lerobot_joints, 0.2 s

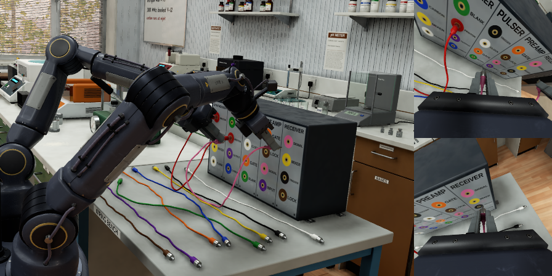R joints 15 30 47 80 -67 55 -122, 642 -177 214, 70 -1 -71, -20 -96 -18, 12. L joints -13 29 25 89 -66 43 -91, 596 16 188, 72 -15 -67, 21 -88 43, 12. Torso joints 438. Base. Camera -159 -1134 496, 52 83 -22, 85 -52 7
{"right_j1.pos": 15.3, "right_j2.pos": 29.6, "right_j3.pos": 46.9, "right_j4.pos": 79.6, "right_j5.pos": -67.3, "right_j6.pos": 54.9, "right_j7.pos": -121.7, "right_grip.pos": 11, "left_j1.pos": -12.9, "left_j2.pos": 28.8, "left_j3.pos": 25.1, "left_j4.pos": 89.2, "left_j5.pos": -65.8, "left_j6.pos": 42.7, "left_j7.pos": -91.0, "left_grip.pos": 11, "t1.pos": 437.9, "forward.pos": 0.0, "left.pos": 0.0, "turn_left.pos": 0.0}

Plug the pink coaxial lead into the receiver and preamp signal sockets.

{"right_j1.pos": 17.9, "right_j2.pos": 30.1, "right_j3.pos": 50.9, "right_j4.pos": 76.9, "right_j5.pos": -62.5, "right_j6.pos": 53.7, "right_j7.pos": -131.9, "right_grip.pos": 0, "left_j1.pos": -12.5, "left_j2.pos": 35.3, "left_j3.pos": 25.4, "left_j4.pos": 86.1, "left_j5.pos": -68.6, "left_j6.pos": 34.4, "left_j7.pos": -93.2, "left_grip.pos": 0, "t1.pos": 437.7, "forward.pos": 0.0, "left.pos": 0.0, "turn_left.pos": 0.0}
